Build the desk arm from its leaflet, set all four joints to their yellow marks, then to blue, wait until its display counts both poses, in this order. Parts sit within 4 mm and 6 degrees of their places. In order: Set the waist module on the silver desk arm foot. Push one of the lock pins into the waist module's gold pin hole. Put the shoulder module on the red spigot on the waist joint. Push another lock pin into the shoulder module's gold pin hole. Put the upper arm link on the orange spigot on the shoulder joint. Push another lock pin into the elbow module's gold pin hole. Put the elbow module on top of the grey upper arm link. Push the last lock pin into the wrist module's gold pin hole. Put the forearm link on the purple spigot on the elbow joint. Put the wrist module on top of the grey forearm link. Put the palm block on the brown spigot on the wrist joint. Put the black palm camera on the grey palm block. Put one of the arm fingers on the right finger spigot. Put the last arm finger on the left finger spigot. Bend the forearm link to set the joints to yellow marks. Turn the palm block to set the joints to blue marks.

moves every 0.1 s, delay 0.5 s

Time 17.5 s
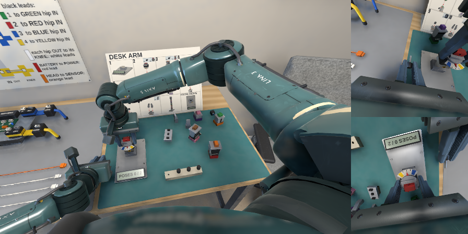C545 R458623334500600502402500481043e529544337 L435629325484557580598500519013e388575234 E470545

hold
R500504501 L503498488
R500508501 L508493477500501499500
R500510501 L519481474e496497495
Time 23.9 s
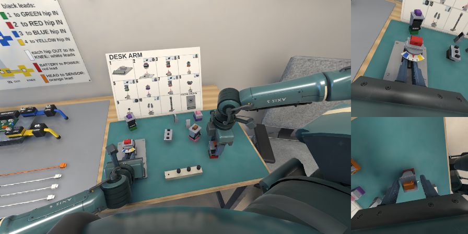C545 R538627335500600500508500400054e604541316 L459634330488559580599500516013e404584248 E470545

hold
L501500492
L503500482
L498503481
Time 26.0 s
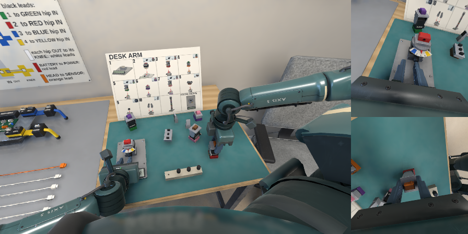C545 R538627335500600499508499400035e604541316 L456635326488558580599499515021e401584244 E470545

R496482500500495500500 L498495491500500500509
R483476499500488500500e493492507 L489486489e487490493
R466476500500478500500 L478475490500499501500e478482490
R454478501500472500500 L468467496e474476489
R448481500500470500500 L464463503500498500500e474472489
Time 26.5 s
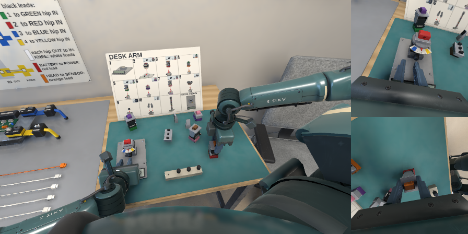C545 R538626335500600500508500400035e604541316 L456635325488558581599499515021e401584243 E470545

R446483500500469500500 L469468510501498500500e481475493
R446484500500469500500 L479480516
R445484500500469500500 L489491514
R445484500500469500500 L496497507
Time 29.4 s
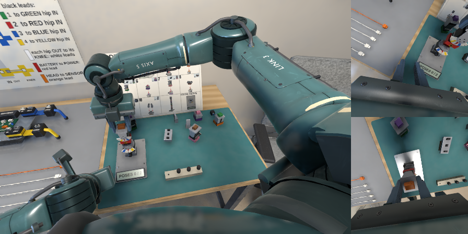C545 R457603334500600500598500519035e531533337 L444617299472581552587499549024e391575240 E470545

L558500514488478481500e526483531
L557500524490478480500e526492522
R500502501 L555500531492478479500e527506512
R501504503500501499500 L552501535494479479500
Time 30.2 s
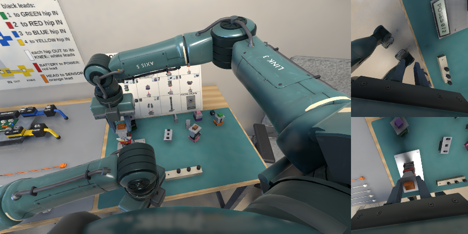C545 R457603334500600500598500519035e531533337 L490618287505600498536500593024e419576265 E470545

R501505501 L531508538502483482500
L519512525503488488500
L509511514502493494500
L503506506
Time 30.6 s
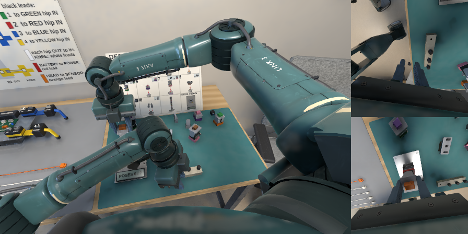C545 R458605335501600500598499518035e530534337 L508618302533594496508501600024e429583264 E470545

hold
hold
R501503501 L500502500
R501506501 L500511501501500499500
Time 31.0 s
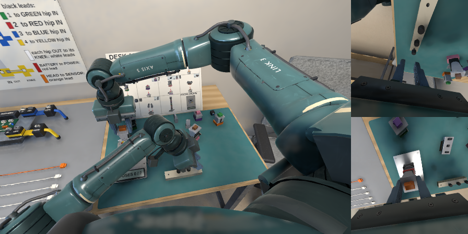C545 R457606335501600500598500518035e530534338 L522622317555583508484501599024e438588262 E470545

R501510501 L500522501
R501513501 L501524501
R501516501 L500520501
L500512501e499501499
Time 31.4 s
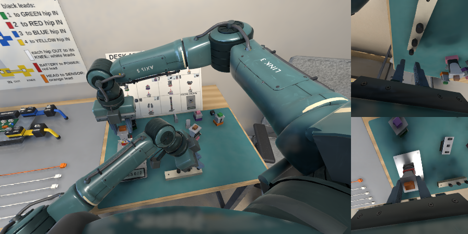C545 R457607335501600500598500518035e530535338 L522623319556582510482500598024e438589262 E470545

hold
hold
L499500500500500500476
hold
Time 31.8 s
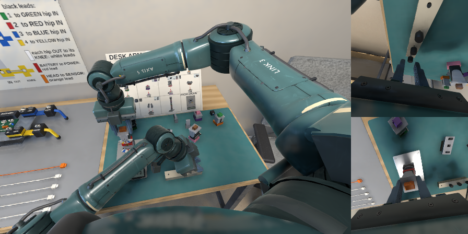C545 R457608336500600500598500518035e530536338 L522631319557582511482500598024e439592260 E470545

hold
L500501501
R501511500
R501505500
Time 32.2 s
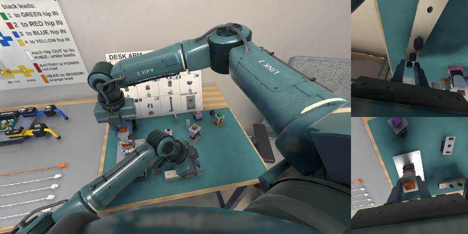C545 R457609336500600500598500518035e530536338 L522634319557582511482499598024e439592260 E470545

R501498500
R501497500
hold
hold
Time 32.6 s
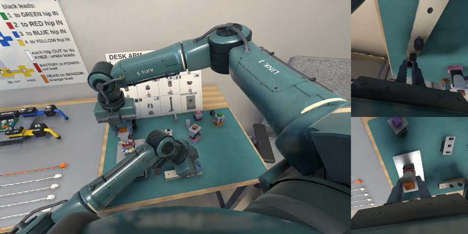C545 R457608336500600500598500518035e530536338 L522634319556582511482499598013e439592260 E470545

R500499500500500500500
hold
hold
hold
R500500500
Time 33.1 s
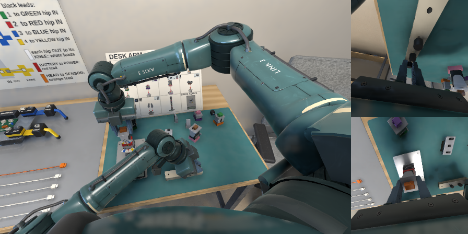C545 R457608335500600500598500518035e530535338 L523633319557582511482500598013e439592259 E470545

hold
hold
hold
R500500500500500500515
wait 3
R500498500 L500498501
R501487500 L500489500
R502476501 L499478500500502502500
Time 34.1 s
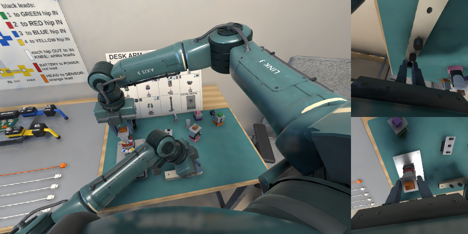C545 R457608335500600500598500518044e530536338 L523633319557582511482499598013e439592259 E470545

R504470504500499500500 L494473497499508508500
R510469511500498500504 L488472494498516516500
R523472523499497499500 L475476490500523523500
R536476533499496500500 L463482488502527528500
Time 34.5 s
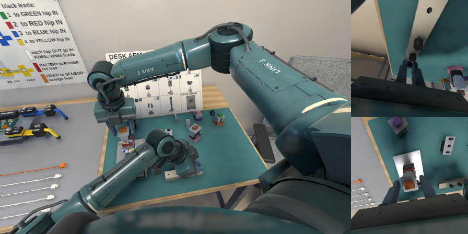C545 R457607335500600500598500518050e530535337 L522633319557582511482500598013e439592259 E470545

R544484537500496500500 L455489488504529529500e490466518
R548491536500495500500 L452493489507529529500e486470513
R551498534500495499500 L450497491510529528500e481475508
R552502531500495499500 L451500495513528527500e478478504
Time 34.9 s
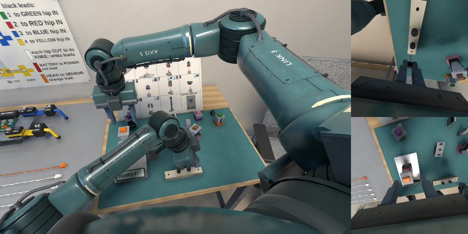C545 R461594339500600500598500520054e534530338 L519621317543590502498499600013e439585266 E470545

R553507529500495500500 L452501497516528525500e473480500
R554510527500496500500 L453501500519529523500e469479497
R555514524500496499500 L455502503521529520500e465480493
R554517521500495499500 L457503507523528517500e463480489
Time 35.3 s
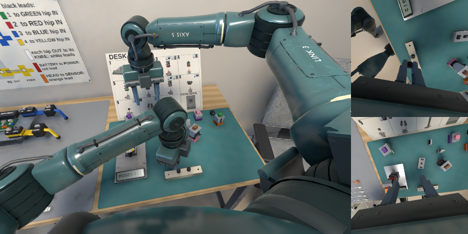C545 R480588355500600500596500527054e551527339 L499617312502600501541498591013e435570273 E470545

R555521517500495500500 L460502514524527514500
R555524515500496500500 L466501519524526512500
R553527513500496500500 L479500521520521508500
R553530510500495499500 L489499520514515504500
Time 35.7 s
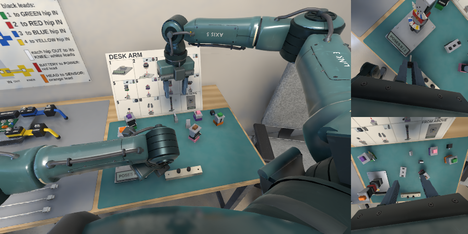C545 R504592368500600500594500533054e569530336 L478617311473590534577499564013e423561273 E470545

R550534507501495500500 L496498513507507502500
R544536504501496500500 L499499505
R531533501500497499500 Le501496502
R517527500500498499500
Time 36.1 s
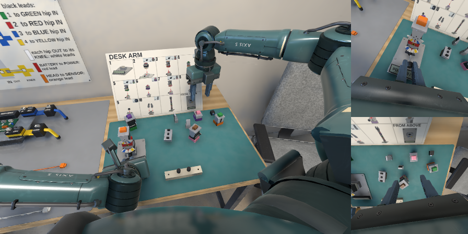C545 R530603376500600500591500541054e588536329 L462618318480563575597500526013e405553266 E470545

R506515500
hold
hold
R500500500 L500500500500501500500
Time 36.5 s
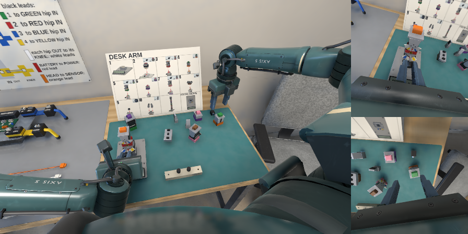C545 R548616378500600500589500546054e595539324 L460618322484558580598501519013e403552265 E470545

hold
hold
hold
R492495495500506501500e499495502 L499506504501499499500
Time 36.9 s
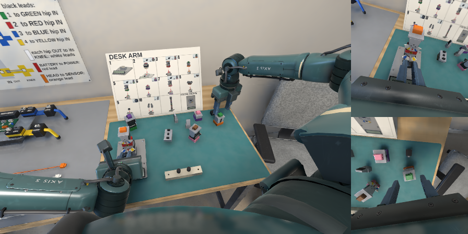C545 R550621378501600500588499547054e595541324 L460618322484558580598501520013e403551265 E470545

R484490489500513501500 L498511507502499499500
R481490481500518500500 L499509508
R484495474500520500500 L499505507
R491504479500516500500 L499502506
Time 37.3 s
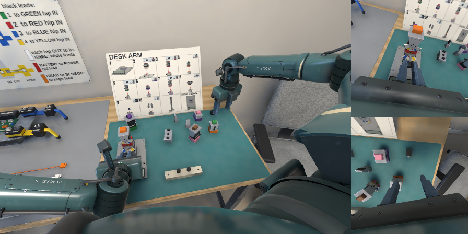C545 R550621378501600500588499547054e595541324 L461618322485558580598501519013e403551265 E470545

R497512487500511500500 L499500506
R500511494 L499500508
L499500508
L499500505
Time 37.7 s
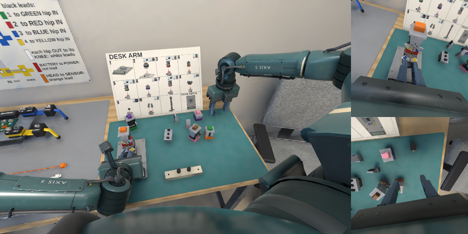C545 R544618372500600500596500528054e596539323 L460621325484557581598499520013e404554265 E470545

hold
hold
R493495497500504500494 L499500504
R486490491500508500500 L499500507
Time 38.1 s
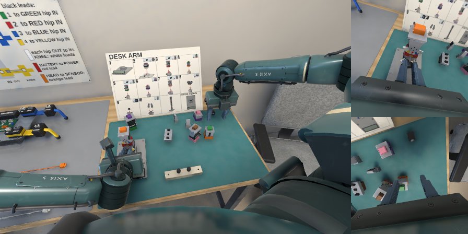C545 R543621367500600501599499515054e597540322 L459621328484557581598499519013e404554265 E470545

R484491485500509500500 L499500506
R486496481500509500500 L499500503500500500510
R492505484500508500500 L500500501500500500508
R498512490499505501500 L500500499
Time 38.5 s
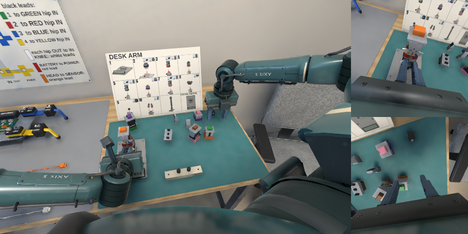C545 R543621367500600500599500514053e597540322 L459621328484557581598499519013e404554266 E470545

R500510495499502501500 L502500489e500499500
R500504499500501500500 L502501481e497500498
L495503485e493500495
R500500500 L488505493
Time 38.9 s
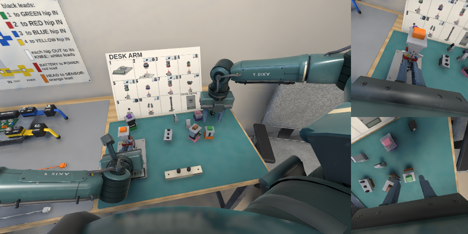C545 R536618360501600501600499500048e597539323 L459621330484557581598499520017e405554266 E470545

L490503502
L496501507
L498500509
L498500509
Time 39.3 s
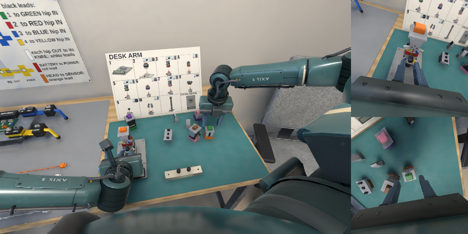C545 R536621358500600500600500497048e597540323 L459621325485557581598499519021e404553265 E470545

L497499511
L496499513
L497499510
L498498506
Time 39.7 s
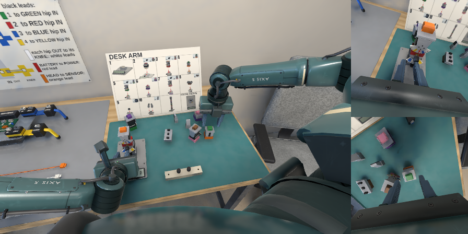C545 R536621358500600500600500497048e597540323 L456623326485557580598499519021e402554264 E470545

L499498500e501499501
L500499493e499498500
L501500492
hold
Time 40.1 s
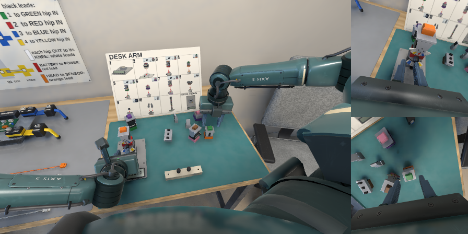C545 R536621358500600500600500497048e597540323 L456623328485558580598499519021e402553264 E470545

L500500499
hold
R500501500
R500510501500497500500 L499496496
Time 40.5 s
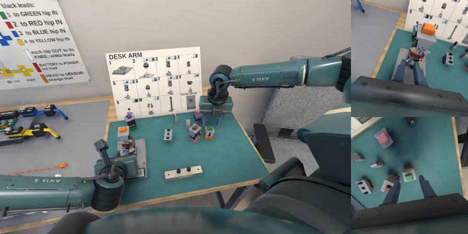C545 R536621358500600500600500497048e597540322 L456623326485557580598499519021e402553264 E470545

R500520502500494500500 L496490493500500500509
R500524502500495500500 L485476496
R501523500500498500460 L474463501e476467484
R501514500500500500460 L467457500500501500500e472459477
R500505500500500500460e498499501 L466458498e473460470
